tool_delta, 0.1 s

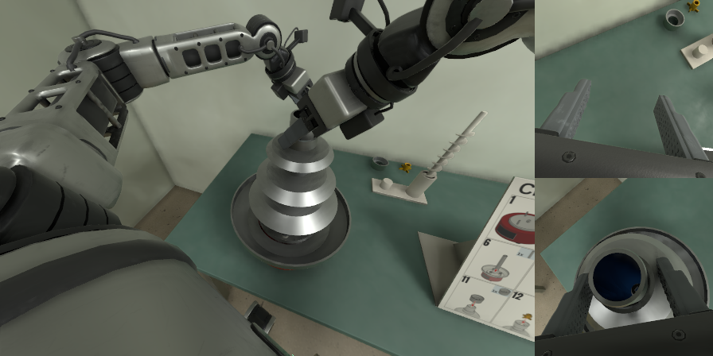R 57 158 264, -41 79 47, 76 1 65, 63. L 107 213 516, 56 76 33, 50 0 -86, 64. Base. Head 35 45. Camera 494, 0 71 71, 100 0 0

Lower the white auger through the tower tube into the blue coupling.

R501500489500500500500 L500500500
